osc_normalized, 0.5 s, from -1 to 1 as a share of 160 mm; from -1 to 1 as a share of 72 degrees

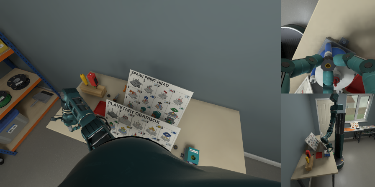R 461 283 112, 0 0 -100, 84 -55 0, 20, tips 0 -19 152, 16 9 152, -15 9 152. Base. Camera 100 -16 861, 55 -13 -82, -23 -97 0

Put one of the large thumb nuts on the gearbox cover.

[-0.003, 0.000, -0.037, 0.000, 0.000, 0.000, 0.93, 0.000, 0.000, 0.000, 0.006, -0.004, 0.003, 0.000, 0.000, 0.000, 0.000, 0.000, 0.000]
